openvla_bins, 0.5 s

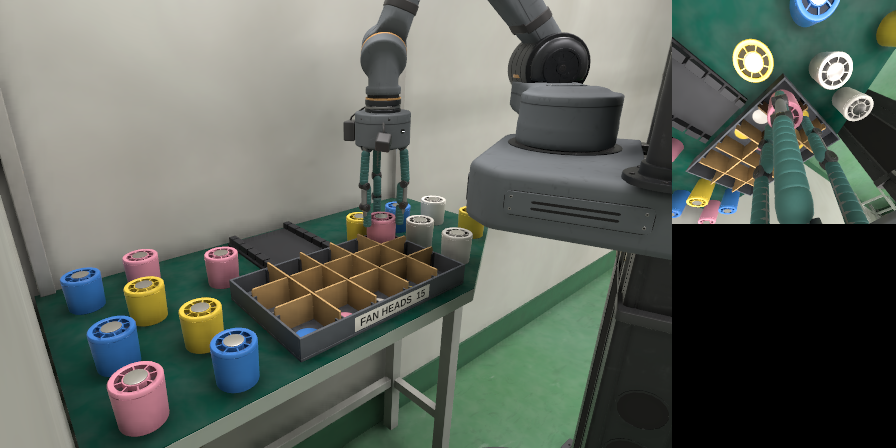R 88 -17 872, 2 93 36, 79 -24 57, 56. Base. Camera 389, -1 -93 -36

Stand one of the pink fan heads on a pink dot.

128 143 134 128 128 128 100 128 128 128
